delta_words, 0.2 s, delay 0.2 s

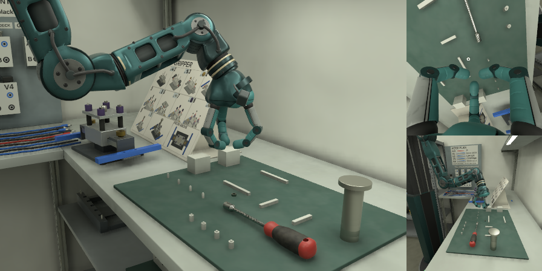R 52 238 797, -1 100 -1, -95 -1 31, 20, tips 0 -18 137, 16 9 137, -16 9 137. Base. Camera 361, 0 26 97, 100 0 0

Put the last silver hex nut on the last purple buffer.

R right 14 down 59 away 15 ccw 5 open 1t500500500i500500500m499501500
